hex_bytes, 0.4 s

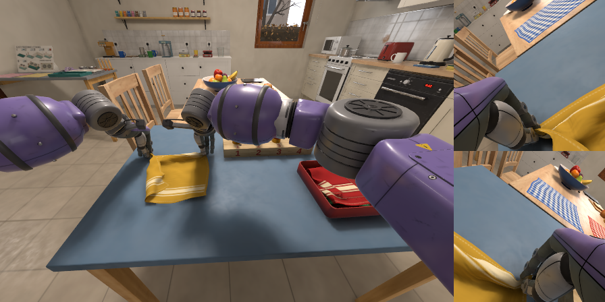R -81 318 452, 0 100 1, -6 -1 100, 0, tips 16 44 122, 22 56 125, 5 52 124, -13 50 122. L -275 318 441, 0 100 1, 6 1 -100, 0, tips 14 -42 125, 23 -51 126, 5 -47 126, -12 -47 122. Base. Camera 339, 0 57 82, 100 0 0

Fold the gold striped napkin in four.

800800800800800800FFF800800800800800800800800800800800800800800800800800800CDB7E19B485681268E8427FC6BD8187F16D5819800800800
